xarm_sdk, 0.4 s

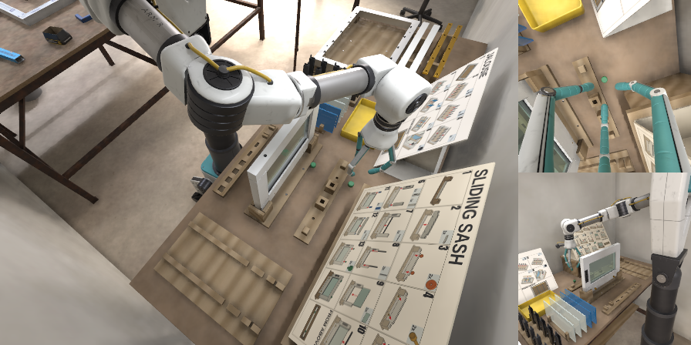R 635 -61 929, -1 0 -100, 60 -80 -1, 48, tips 0 -31 200, 26 15 200, -26 15 200. Base. Camera 610 -532 1590, -31 40 -86, 86 51 -7
arm.set_servo_cartesian([634.6, -61.2, 929.5, -179.6, 0.6, 36.6])
arm.set_gripper_position(233)
arm.move_thumb(0.0, -30.6, 199.6)
arm.move_index(26.2, 15.5, 199.6)
arm.move_middle(-26.2, 14.9, 199.5)
base.move(0.0, 0.0, 0.0)

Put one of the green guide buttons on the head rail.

arm.set_servo_cartesian([634.0, -61.4, 861.7, -179.9, 0.3, 36.7])
arm.set_gripper_position(232)
arm.move_thumb(0.0, -30.5, 199.6)
arm.move_index(26.2, 15.2, 198.8)
arm.move_middle(-25.6, 14.8, 198.8)
base.move(-0.2, -0.1, 0.0)
